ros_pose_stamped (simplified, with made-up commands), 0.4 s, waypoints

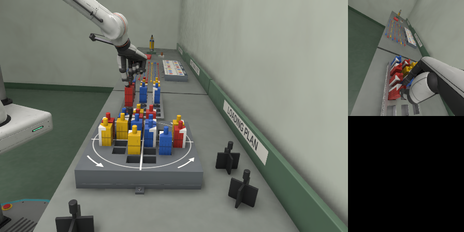R 345 492 150, -1 7 -100, 1 100 7, 0, tips 21 49 176, 23 78 178, 9 62 97, -14 58 86, -30 57 77. Camera 907 -492 443, -29 88 -37, 94 34 7
pose: {position: {x: 0.3450, y: 0.4923, z: 0.1496}, orientation: {x: -0.005, y: -0.999, z: -0.035, w: 0.007}}
gripper: {position: 0.0002}
thumb: {thumb_x: 0.0212, thumb_y: 0.0489, thumb_z: 0.1764}
index: {index_x: 0.0229, index_y: 0.0782, index_z: 0.1780}
middle: {middle_x: 0.0092, middle_y: 0.0625, middle_z: 0.0966}
ring: {ring_x: -0.0137, ring_y: 0.0575, ring_z: 0.0858}
little: {little_x: -0.0297, little_y: 0.0571, little_z: 0.0775}

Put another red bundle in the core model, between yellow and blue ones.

pose: {position: {x: 0.3599, y: 0.4799, z: 0.2208}, orientation: {x: -0.005, y: -0.999, z: -0.035, w: 0.007}}
gripper: {position: 0.0000}
thumb: {thumb_x: 0.0232, thumb_y: 0.0648, thumb_z: 0.1716}
index: {index_x: 0.0254, index_y: 0.0623, index_z: 0.1721}
middle: {middle_x: 0.0093, middle_y: 0.0626, middle_z: 0.0911}
ring: {ring_x: -0.0147, ring_y: 0.0590, ring_z: 0.0804}
little: {little_x: -0.0301, little_y: 0.0586, little_z: 0.0733}
